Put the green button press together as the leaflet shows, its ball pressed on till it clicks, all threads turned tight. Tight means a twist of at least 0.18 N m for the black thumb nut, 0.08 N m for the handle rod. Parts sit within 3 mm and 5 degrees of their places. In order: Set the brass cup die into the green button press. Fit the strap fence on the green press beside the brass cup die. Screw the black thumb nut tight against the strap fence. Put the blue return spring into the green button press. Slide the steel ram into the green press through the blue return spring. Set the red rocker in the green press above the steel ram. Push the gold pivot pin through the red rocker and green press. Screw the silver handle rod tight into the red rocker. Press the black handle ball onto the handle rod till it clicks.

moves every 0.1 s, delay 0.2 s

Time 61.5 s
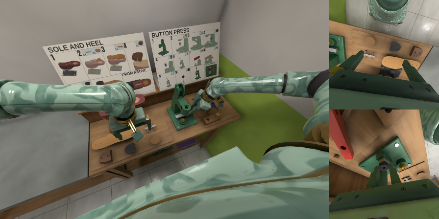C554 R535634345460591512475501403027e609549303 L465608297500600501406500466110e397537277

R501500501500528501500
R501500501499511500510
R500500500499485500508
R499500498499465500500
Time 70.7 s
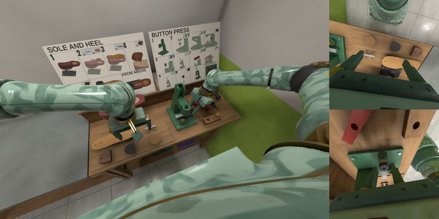C554 R535634343469591472566500425035e598551313 L465608296500600500406500466110e397537276

R502500498500452500500
R502500499500466500500e479500511
R501500499500480499500
hold
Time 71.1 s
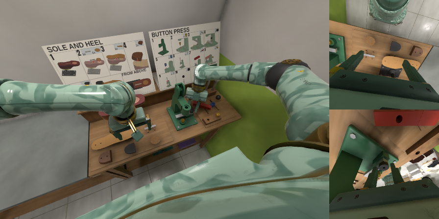C554 R536634343492591458598500482035e587553320 L465608296500600501406500466110e397537276

hold
R500500500501523500483
R498500501501547500500
R499500501500559500500
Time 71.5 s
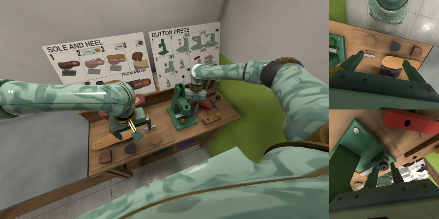C554 R536634343492591459598499479028e587553319 L465608296500600500406500466110e397537276

R499500502500560500500
R499500502500560500500e534490477
R500500503500559500500
R500499503500556500500
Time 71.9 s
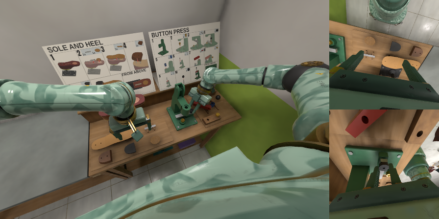C554 R535634344464591480549500413027e601550311 L465608297500600501406500466110e397537277

R501499503500553500500
R501499503500549501500
R501499503500546501500
R501499502500540501500
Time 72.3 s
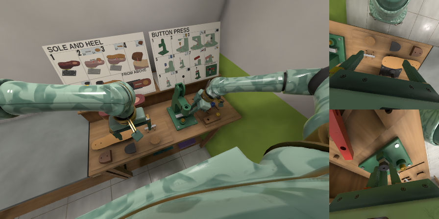C554 R535634344460591511475501403027e609548304 L465608297500600501406500466110e397537277

R501499502500529501500
R501499501500511501510
R500499500499485500508
R500499499499465500500
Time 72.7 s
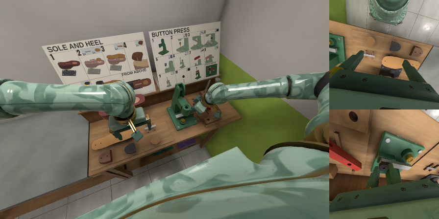C554 R535634345467591526439501421027e610549302 L465608296500600501406500466110e397537276

R499499498499456501500
R499500498500454501500
R499499498500451500500
R499500497500447500500
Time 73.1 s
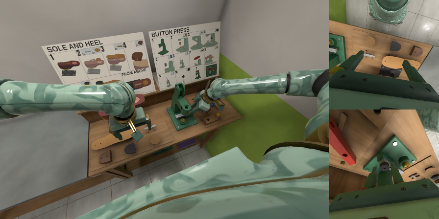C554 R535634344459591504490500401035e608548305 L465608296500600501406500466110e397537276

R499499496500442500500
R500499496499440501500
R501499497499441500500
R502500498500444500500
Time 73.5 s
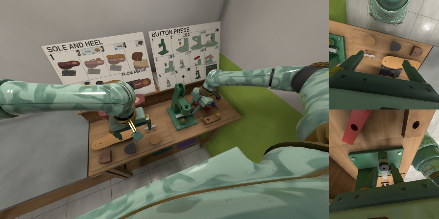C554 R535634343468591473564500423035e599551312 L465608296500600501406500466110e397537276

R502500499500451500500e469504517
R502500499500465499500
R501499499501484499483
R500500499501517499500
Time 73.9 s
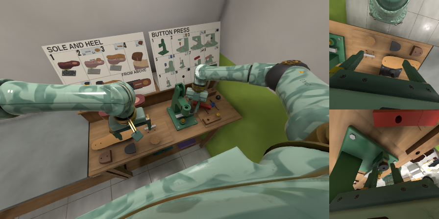C554 R536634343492591458598500482035e587554319 L465608297500600501406500466110e397537276

R499500500500545500500
R498500501500557500500
R499500502500560500500e534492479
R499500502500560500492
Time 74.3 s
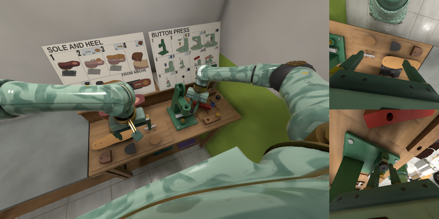C554 R535634343475591467580500439026e595553315 L465608297500600501406500466110e397537277

R500500503500559500500
R500500503500555500500
R501500503500552500500
R501500503500549500500
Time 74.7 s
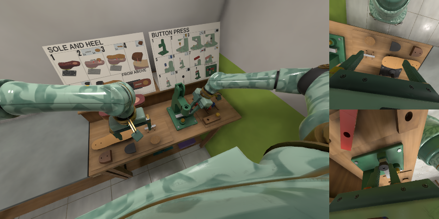C554 R535634344459591497508501400025e607550306 L465608297500600501406500466110e397537277

R501500503500546501500
R501499503500539501500
R501499502500528501500e500500500
R501499501500508501510
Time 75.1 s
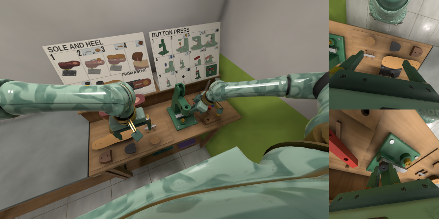C554 R535634345465591523447501415025e610549302 L465608297500600501406500466110e397537277

R500500500499482500500
R500500498499464500500
R499499498500456501500
R499499498500453501500
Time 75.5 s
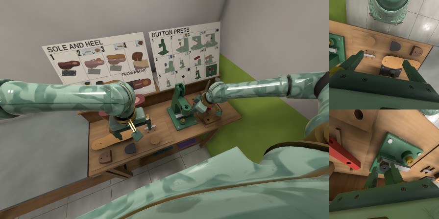C554 R535634345462591517460500408035e610548303 L465608297500600501406500466110e397537276

R499499498500450500500
R499499497500446500500
R499500496499442500500
R500500496499441500500e468507524
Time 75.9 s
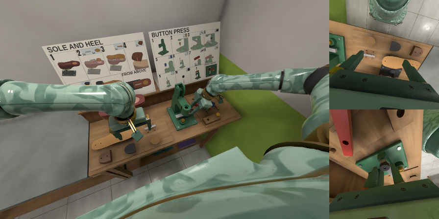C554 R535634344460591488529500404035e604549308 L465608297500600501406500466110e397537276

R501500497500441500500e465506524
R502499498500444500500
R502499498500452500500
R502500499500466500500
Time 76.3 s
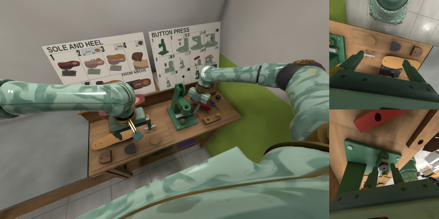C554 R536634343482591462590500457035e591553317 L465608297500600501406500466110e397537276

R501500500500481499500
R500500500500492499500
hold
hold
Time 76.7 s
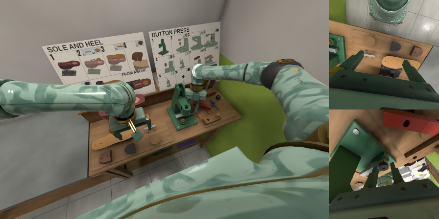C554 R536634343496591458599500490035e585554320 L465608297500600501406500466110e397537276

R499500499501524500483
R498500500501548500500e529493486
R499499500500559500500
R499499501500560500500
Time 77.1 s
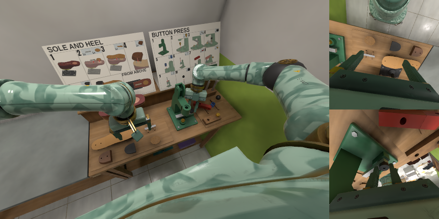C554 R536634343483591462591500459027e591553317 L465608297500600500406500466110e397537276

R499499502500560500500
R499499503500560500500
R500499503500556500500e522490482
R500499503500552501500
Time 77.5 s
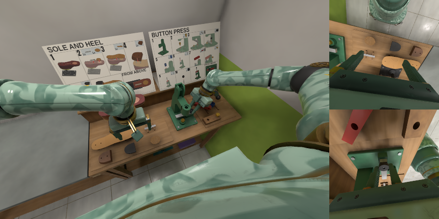C554 R535634344461591489529500404027e604550308 L465608297500600501406500466110e397537277

R501499503500549501500
R501499503500546501500
R501499503499540501500
R501499502500529501500
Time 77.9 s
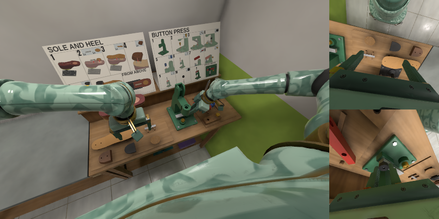C554 R535634345462591518459501409027e610548303 L465608297500600501406500466110e397537277

R501499502500511501510
R500499501500485500508
R500499499499465500500
R499500498499456500500
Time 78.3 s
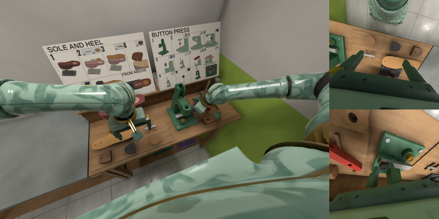C554 R536634345466591523446501416035e610548303 L465608297500600501406500466110e397537276

R499500498500453501500
R498499497500451501500
R499499496500447500500
R500499496500443500500
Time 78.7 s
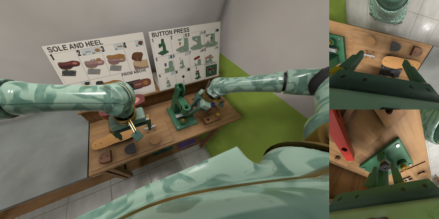C554 R535634344459591497508500400035e607548306 L465608297500600501406500466110e397537276

R501499497499441500500
R501500498499441500500
R501500498500444500500
R502500498500450500500
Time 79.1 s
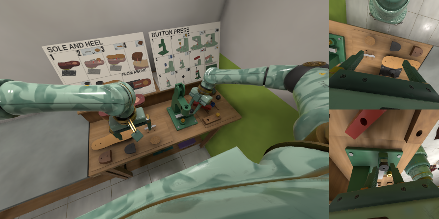C554 R536634343474591467579500438035e595552315 L465608296500600501406500466110e397537276

R502499499500464499500
R501500499500484499483
R500500500501517499500
R499500500501544500500e526493487
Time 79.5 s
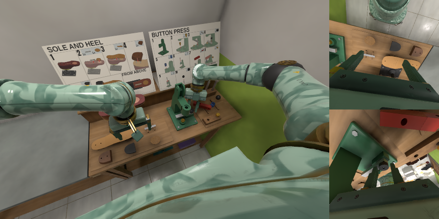C554 R536634343494591458599500485027e586555319 L465608296500600501406500466110e397537276

R498500501500558500500
R499500501500560500500
R499500502500561500500
R499500503500559500500
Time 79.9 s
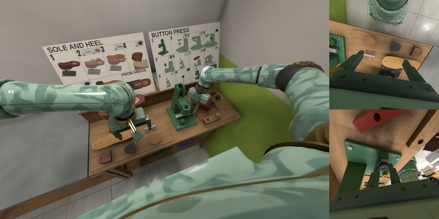C554 R535635344468591473565500424026e598552313 L465608297500600501406500466110e397537277

R500500503499556500500
R500500503500552500500e517489486
R501500503500549501500
R501500503500546501500
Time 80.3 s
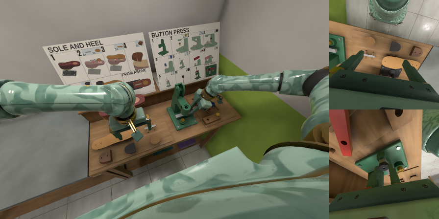C554 R535635345459591505490501401025e608549305 L465608297500600501406500466110e397537277

R501499503500539501500
R501499503500527501500
R501499502500508501510
R500500501500483500500
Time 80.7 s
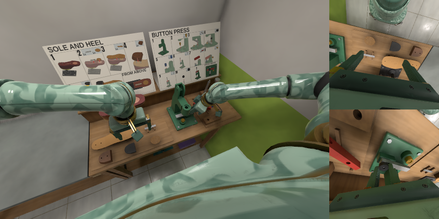C554 R535634345467591526440501420025e610549303 L465608297500600501406500466110e397537277

R499500498499464500500
R499500498499456500500
R499499498500453501500
R499499497500451501500
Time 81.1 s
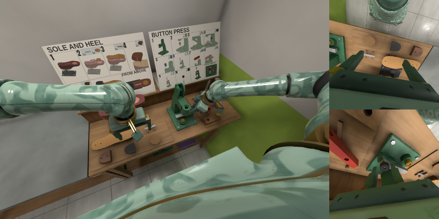C554 R535635345460591510475500403035e609548304 L465608297500600501406500466110e397537276

R499499497499446500500
R499499497499442500500
R500499496500440500500e468507524
R501500496500441500500e466505523
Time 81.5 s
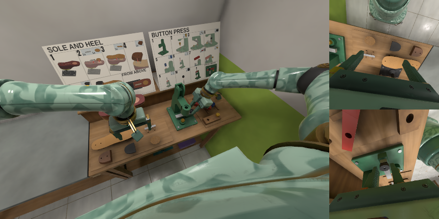C554 R535634344464591480548500412035e601551310 L465608297500600501406500466110e397537276

R502499498500444500500e466505521
R502500499500452500500
R502500499500466499500
R501500499500480499500
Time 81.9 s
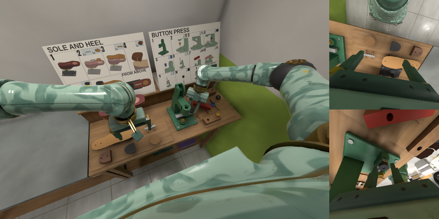C554 R536634343488591460596500472035e588553319 L465608296500600500406500466110e397537276

hold
R500500500500498500500
hold
hold
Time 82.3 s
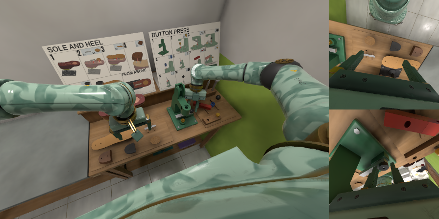C554 R536634343496591458599500490035e585554320 L465608297500600501406500466110e397537276

R499499499501524500483
R498499500501548500500
R500500501500559500500e535492481
R499500502500560500500
R499500502500560500500
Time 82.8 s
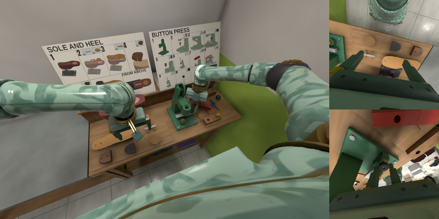C554 R535634343479591464586500450027e594552315 L465608297500600501406500466110e397537276

R500500503500559500500
R500500503500556500500
R501499503499552500500
R501499503500549501500
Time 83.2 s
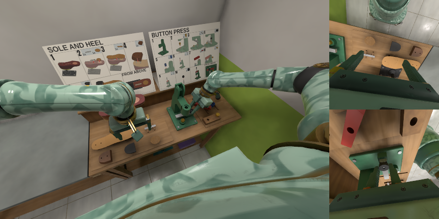C554 R535635344460591492520501402027e606549307 L465608297500600501406500466110e397537277

R501499503500546501500
R501499503500540501500
R501499503500529501500
R501499502500511501510
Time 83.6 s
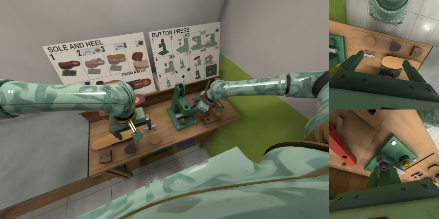C554 R535635345464591520453501412027e610549303 L465608297500600501406500466110e397537277

R500499501500485500508
R500499500499465500500
R499499498499456500500
R499499498500454501500
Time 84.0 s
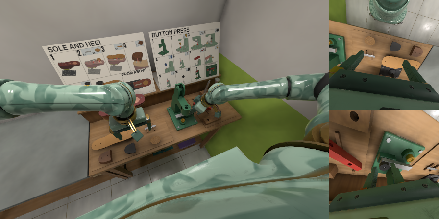C554 R535635345464591520452501412035e610548303 L465608297500600501406500466110e397537276

R499500498500451501500
R500500497500446500500
R500499496500442500500
R500499496499441500500
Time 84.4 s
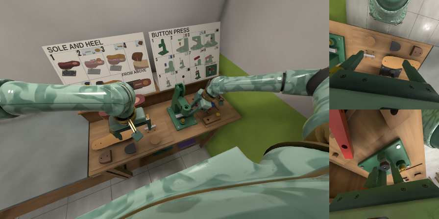C554 R535635344459591493517500401035e605550308 L465608297500600501406500466110e397537276

R501499497499441500500
R501500498500444500500e465505522
R502500499500450500500
R502499499501464499500
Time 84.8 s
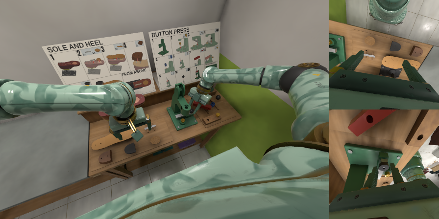C554 R536634343477591464585500447035e592554317 L465608297500600501406500466110e397537276

R501499499501485499483
R500500500500517499500
R499500501500544500500
R499500501500557500500
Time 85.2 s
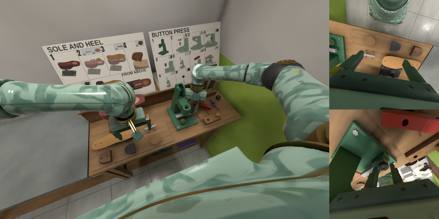C554 R536634343493591459598500483026e588554319 L465608297500600500406500466110e397537276

R499500501500560500492e535489479
R499500502500560499500
R500500503500559500500
R500500503500556500500
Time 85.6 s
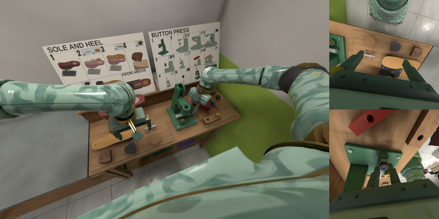C554 R535634344465591477556500417025e602551311 L465608297500600501406500466110e397537277

R500500503500552500500
R501500504499549501500
R501500504499546501500
R501500503500540501500
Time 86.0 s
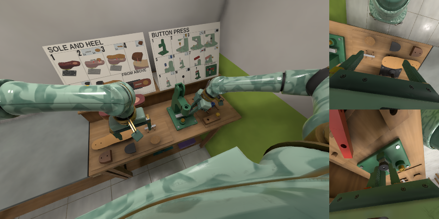C554 R535634345460591508482501402025e609548304 L465608297500600501406500466110e397537277

R500500503500530501500
R501499503500510500508
R501499501500483500500
R500500500500464500500
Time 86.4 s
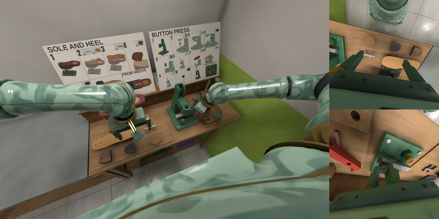C554 R535634345467591526438500421027e610549302 L465608297500600501406500466110e397537277

R499500498500456500500
R499499498500454500500
R499499498500451500500
R499499497499446500500
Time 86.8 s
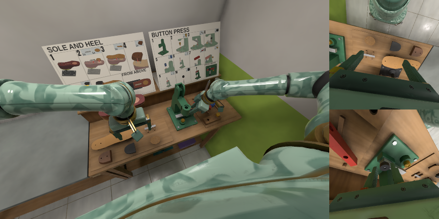C554 R535635345459591507483500401035e608549304 L465608297500600501406500466110e397537276

R500499496499442500500e473506523
R500499497499440501500e468506524
R501499497500441500500
R502500497500445500500
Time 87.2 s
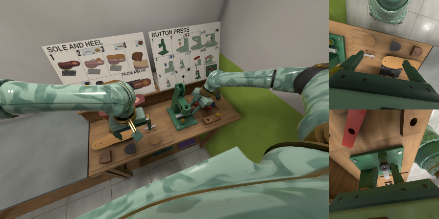C554 R535634344466591476558500418035e598551313 L465608296500600501406500466110e397537276

R502500498500452500500
R502500499500466499500
R501500500500480499500e487498507
hold
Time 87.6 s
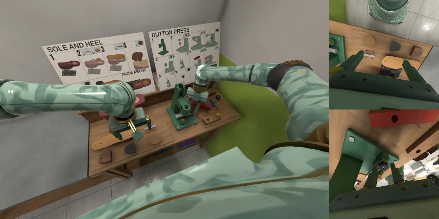C554 R536634343491591459598500479035e587554319 L465608296500600500406500466110e397537276

R500499500501498500500
hold
R500500499500500500500
R500500499
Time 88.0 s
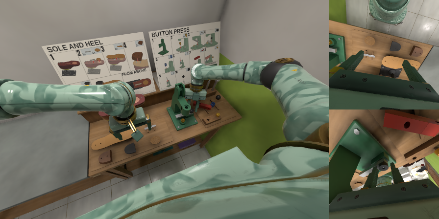C554 R536634343496591458600500490035e585553320 L465608296500600500406500466110e397537276

hold
R500499500500507500483
R499500500500529500500
R498500500500549500500
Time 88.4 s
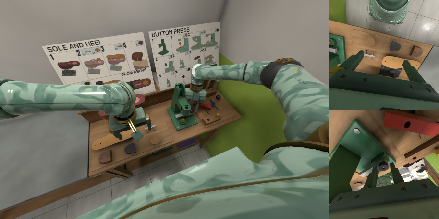C554 R536634343496591458599500489035e586553320 L465608296500600500406500466110e397537276

R498500500500557500500
R499500501500560499500e534492478
R499499502500560499500
R499499503500559499500
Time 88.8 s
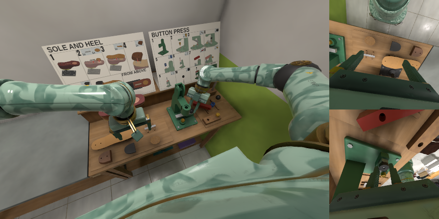C554 R535634343470591470571500430028e598552312 L465608297500600501406500466110e397537276

R500498503500555500500
R500498503500552500500
R500498504500549500500
R500498504500546500500
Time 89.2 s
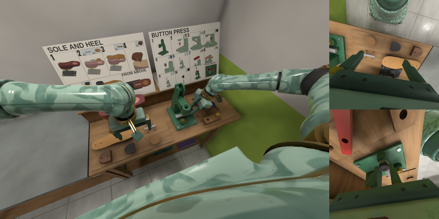C554 R535635344459591501498500400028e608549304 L465608297500600500406500466110e397537277

R501498504500538501500
R501498504500528501500
R501498502500507500507
R501498501500481500500
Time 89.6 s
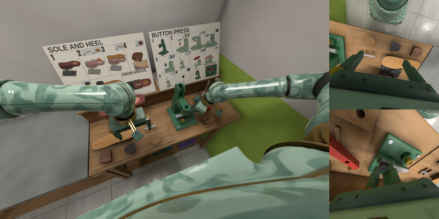C554 R535635345466591524443500418028e610550302 L465608297500600501406500466110e397537277

R501500499500463500500
R500500499500455500500
R499500498500453500500
R499499497500450500500
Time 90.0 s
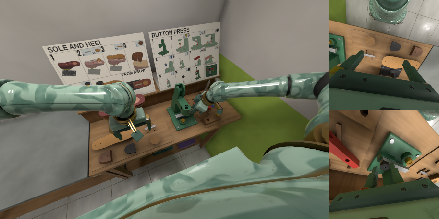C554 R535635345460591513469500405034e609549303 L465608297500600501406500466110e397537276

R500499496499446500500
R500499497499442500500
R500500497500440500500
R501500497500441500500
